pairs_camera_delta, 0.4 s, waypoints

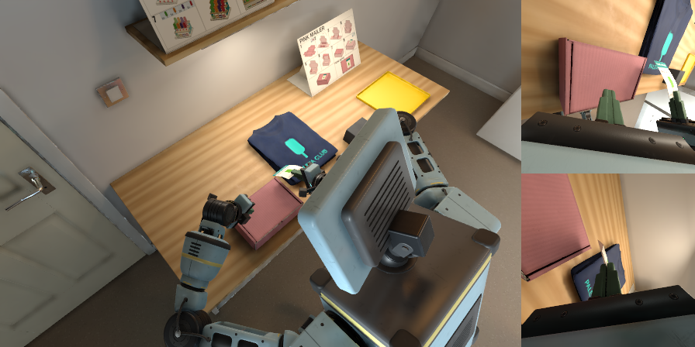R 127 -1 1068, -56 -24 79, -36 -79 -49, 0. L -38 131 1023, 39 9 92, 64 -74 -20, 0. Base. Camera 1090, 0 -54 -84

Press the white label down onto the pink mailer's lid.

R: position x=-84 y=+69 z=-49 rotation rx=-3.1 ry=+2.2 rz=-1.2 grip=-1 | L: position x=+0 y=+0 z=+0 grip=+1 | base forward=+0 left=+0 turn_left=+0.0
